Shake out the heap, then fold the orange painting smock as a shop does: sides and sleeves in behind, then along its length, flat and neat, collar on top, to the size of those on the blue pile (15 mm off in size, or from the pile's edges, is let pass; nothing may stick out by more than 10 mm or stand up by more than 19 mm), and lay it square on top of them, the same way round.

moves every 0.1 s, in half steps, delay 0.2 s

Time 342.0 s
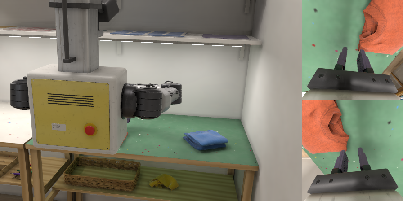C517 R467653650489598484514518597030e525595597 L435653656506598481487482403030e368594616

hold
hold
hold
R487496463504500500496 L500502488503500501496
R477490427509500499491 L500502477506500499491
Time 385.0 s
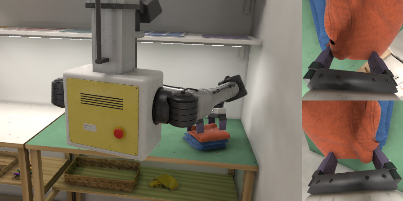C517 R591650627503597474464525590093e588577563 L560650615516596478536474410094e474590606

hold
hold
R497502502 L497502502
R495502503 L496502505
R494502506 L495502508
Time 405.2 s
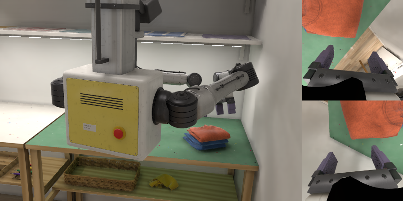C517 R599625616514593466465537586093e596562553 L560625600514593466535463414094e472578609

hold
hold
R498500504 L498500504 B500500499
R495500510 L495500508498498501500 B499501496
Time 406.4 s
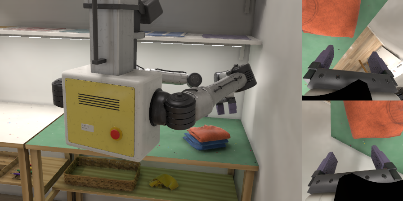C517 R599625615514593465465537586093e590564552 L560625600514593465535462414094e472577613

R471500541500492500500 L479500527500492500500 B498504477
R471500541500492500500 L477500528500492500500 B498504476
R471500541500490500500 L475500529500490500500 B499505476
R474500542500490500500e456506536 L476498531500490500500 B499504477
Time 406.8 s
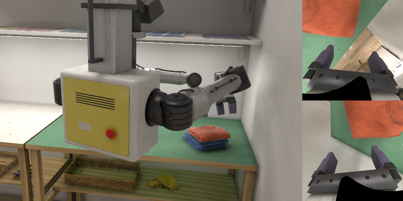C517 R599625615514593465465537586093e584567552 L560625600514593465535462414094e472578616

R472500543500490500500 L478498530500492500500 B498504478
R475500536500492500500 L481502523500492500500 B498504480
R478500532500492500500 L481502523500492500500 B498504481
R479500531502494499500 L482500525500494500500e478492513 B499503483
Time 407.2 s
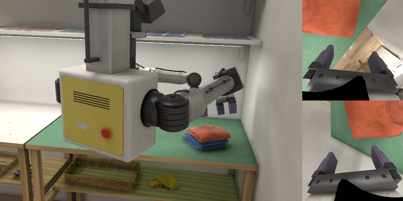C517 R599625615514593465465537586093e577569552 L560625599514593465535462414094e472577620

R482500528501494497500 L486498520500494500500 B499502485
R486500523 L489498516500494500500 B499502487
R489500516500496500500 L490502511 B499502490
R491500512 L494502509500498500500 B499501493
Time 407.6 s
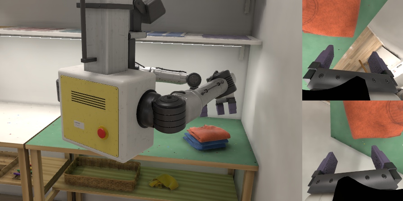C517 R599625615514593466465537586093e571572553 L560625600514593465535462414094e473576622

R495500508500498500500 L496500505 B500501496
hold
hold
hold
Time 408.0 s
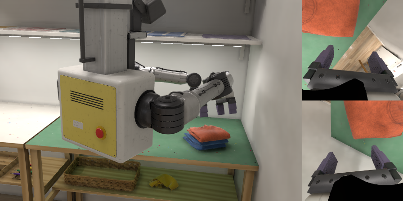C517 R599625615514593465466537586093e569573553 L560625599514593465534462414094e473576623

hold
hold
hold
R503504486504500502495 L509502488504500500495
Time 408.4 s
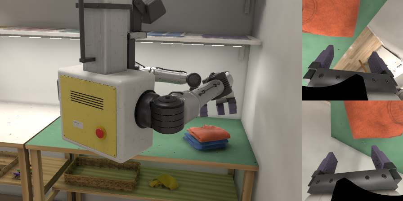C517 R599625615514593465465537586093e569573553 L560625599514593465534462414094e473576623

R505508474508500505500 L517506478510500501500
R509508464509502506500 L525510471510498501500
R505510466510502508500 L524512474510498501500
R502514468510502508500 L520514479513498502495
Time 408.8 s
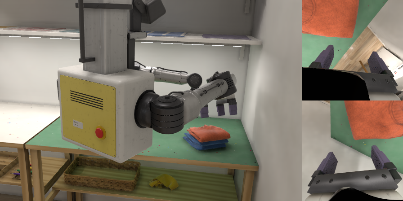C517 R600626612512594469465534587093e578570546 L562626597514594469535466413091e476576621

R500516469510502508495 L520516479513500502500
R500520469510500508500 L523520477513500502495
R500524469511500510495 L524524478513500502500
R500528469511500510500 L525528480514498501495
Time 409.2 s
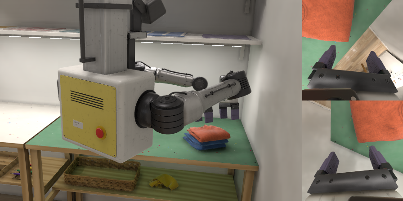C517 R600629606507596474464527590083e585568538 L566629592513596476536473411084e480575617

R498532471511502510495 L524532481514498501500
R499534475510502508500e525508464 L520534483513500502495e531502470
R499536479510500505495e521508469 L517536490511500503500
R499538487509500504500e515514479 L515536493508500502495
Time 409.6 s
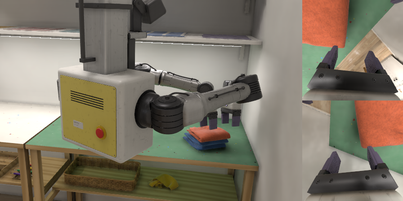C517 R600634600501598482463517591073e593570529 L572634588512598486537482409074e487576611

R499540491507500503495 L510538494507500503500
R498542492505500504500 L507540496507500503495
R499540494504500502495 L507542496505500501500
R498538497504500502500 L506540499504500500495
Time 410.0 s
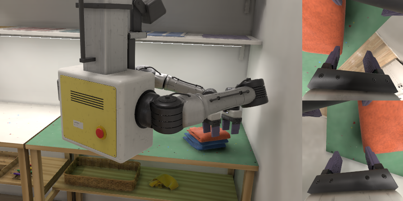C517 R600643596498599488463510592063e596573524 L575642586510599492537489408064e492579606

R499536498503500501495 L502536499503500501500
R498532501 L499528503501500502495
R499526505502500499495 L499524505
R496516509 L496516509500500500495
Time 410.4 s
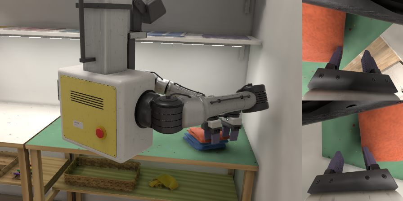C517 R600652595496599491463507593053e597578523 L576651586509599496537492407050e494585602

R494514509498500501495 L494512513
R492514507 L493510511500500500495
R495512503497500499495
L495510503499500498495
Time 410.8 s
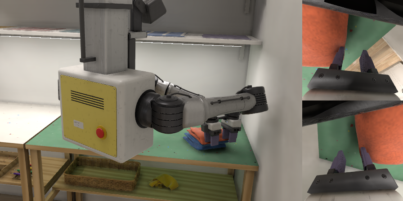C517 R600653597496600492463506593042e596579524 L576653586509600496537493407043e494585603

R497512499499500498495
L495508503500500500495
R496512498497500499495
L497504502500500500495
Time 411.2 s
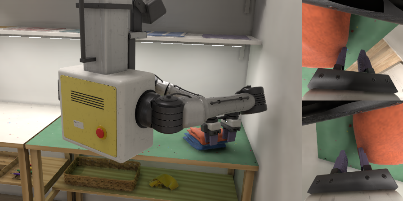C517 R599653598496600492462505592031e596579524 L576653587509599496537493407032e494586603

R496508498497500499495
L498500501499500498495
R498502501500500500495
L500500500500500500495
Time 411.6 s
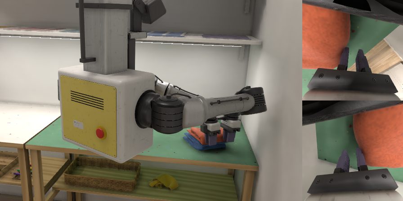C517 R599654597496600492462506592021e596580524 L575654588509600496537493407022e494586603

R500500500500500500495
L500500500498500501497
R500500500500500500497
L500500500500500500497
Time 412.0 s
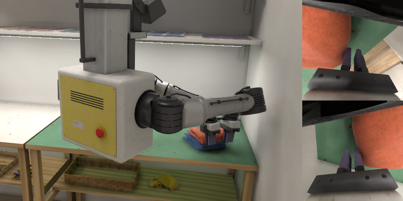C517 R599654597496600492462506592011e596580525 L575654588509599496537493407012e494586603

R500500500500500500497
hold
hold
hold
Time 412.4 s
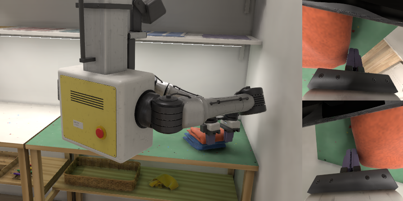C517 R599654597496600492462506592000e596580525 L575654588509599496537493407000e494586603

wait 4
R500502500 L500504500
R500504500 L500508500
R499504503 L498506501
R499502505 L496502505
R497500507 L496500509
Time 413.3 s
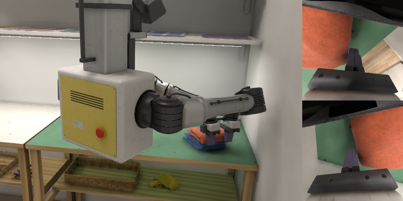C517 R599655597496600492462506592000e596580525 L575655588509599496537493407000e494587603

R497500507e495494510 L498500508e499500503
R497500507 L499500505e498492501
R498498508 L499500505
R497500507 L497500507
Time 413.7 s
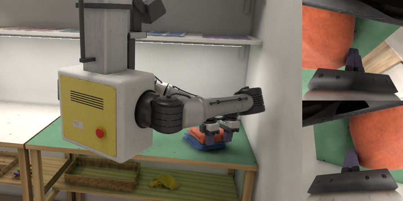C517 R598655599496600491462506592000e595580527 L575655589509599496537493407000e493586604

R497500507 L497500507
hold
hold
hold
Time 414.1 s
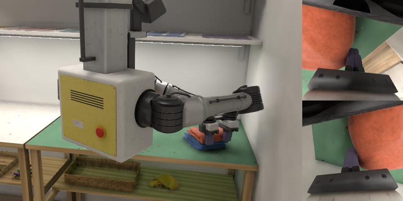C517 R598655600496600492462506592000e594580528 L574655590509599496537493407000e493586605

R499500503 L498500504
R497498507 L497498507
R495498508 L498498508
R497498507 L497498507
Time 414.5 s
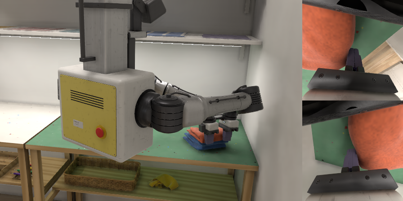C517 R598655600496600491462506592000e594580528 L574655591509599496537493407000e492586605

R497500507 L497500507
R497500507 L497500507
L497500507
hold
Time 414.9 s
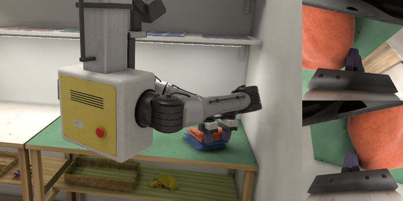C517 R597655602496600491462507592000e593580529 L573654592509599496537492407000e492586606

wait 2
R499500503 L499502503
R499500505 L499502505
L497500507
R498500504 L496500509
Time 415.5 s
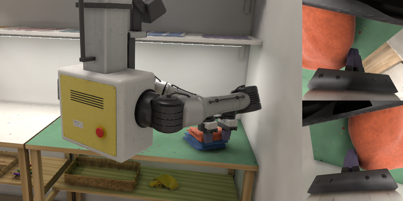C517 R597654602496600492462506592000e593580530 L573654592509599496537492407000e491586606

hold
R499500503
hold
hold
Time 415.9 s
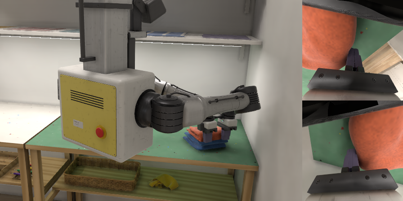C517 R597654603496600492462506592000e592580530 L573654594509599496537492407000e491586607

R501498495 L501500495
R504494491 L504496488
R504484488 L505486485
R504476491 L504474488
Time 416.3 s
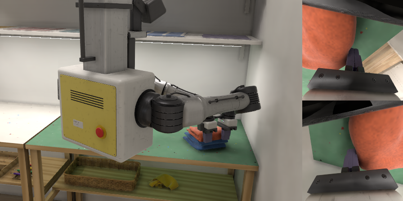C517 R597654602496600492462506592000e593580529 L573654593509599496537493407000e491585606

R503468493 L503466493
R502464496 L501464497
R500462500 L498464501
R497464507499500498500 L496464505499500503500
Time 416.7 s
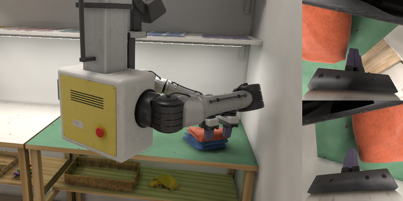C517 R597649601496600492462506592000e594577527 L574649591509599496537493407000e492583606

R494472513 L495470510
R494478518501500497500 L493478516499500503500
R493488519 L491488520
R490496522501500497500 L490496522499500503500
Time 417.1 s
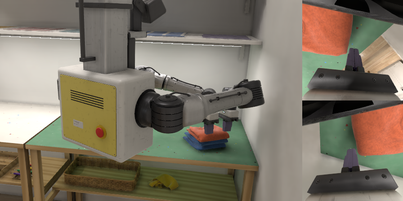C517 R597641603498600492463507592000e594574528 L573642593508600495537493407000e490579608

R488502526501500497500 L489502525
R489506528 L489506528499500503500e492500510
R493516519 L492516521498500501500e495504508
R496524509e489508513 L496524509
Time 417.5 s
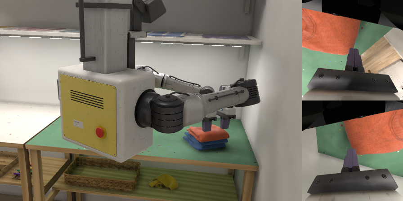C517 R595641607499600492463507593000e591574531 L571641597506600495537493407000e489579609

R498528501 L498528501
R500524500 L500526500
R502524499 L501524502
R500520500 L500520500
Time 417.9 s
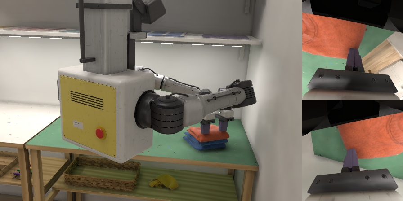C517 R594647609499600492463507592000e589577535 L570647599506600494537492407000e488581610

R500516500 L499516498
R501512502 L500512500
L500508500
R500504500
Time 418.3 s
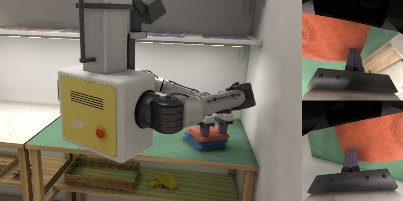C517 R594650609499600492463507593000e589579535 L570650599506600494537493407000e488584610

R499502498
hold
hold
R500504500 L500504500
R500508500 L500508500
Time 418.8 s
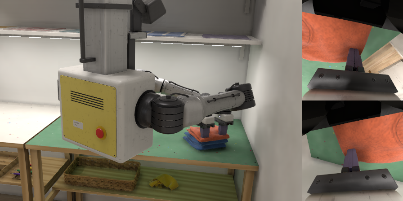C517 R594650609499600492463507592000e589579535 L570651599506600494537493407000e488584609

R500510500 L499510498
R500508500 L499508498
hold
R499504498
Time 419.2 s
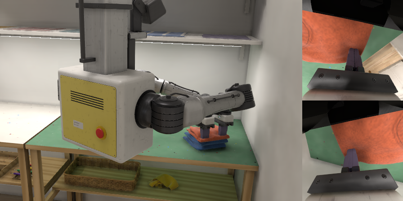C517 R594651609499600492463507593000e588580535 L570652599506600494537493407000e488585609

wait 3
R499494498 L499494498
R499484498 L499482498
R499472498 L495470499
R496464498 L487462498e488470514
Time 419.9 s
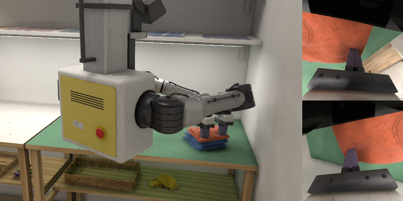C517 R594650609499600492463507592000e589579535 L570650599506600494537493407000e488584610

R492464495 L480456498497500499500e480464521
R487468494 L475456497
R481480493502500499500 L467460499497500499500
R474494488501500497500 L460468499496500500500
